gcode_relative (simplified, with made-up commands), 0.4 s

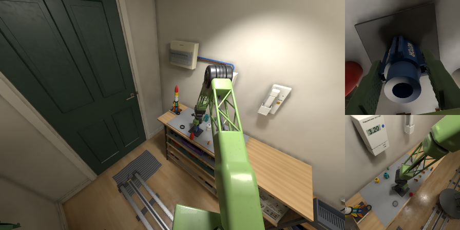R 909 120 62, 0 0 -100, 85 -52 0, 54. Base. Camera 24 210 931, 76 14 -63, 18 -98 0

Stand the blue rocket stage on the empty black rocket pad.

G91 G1 X0.0 Y0.0 Z0.0 A0.0 B0.0 C0.0 S66.5
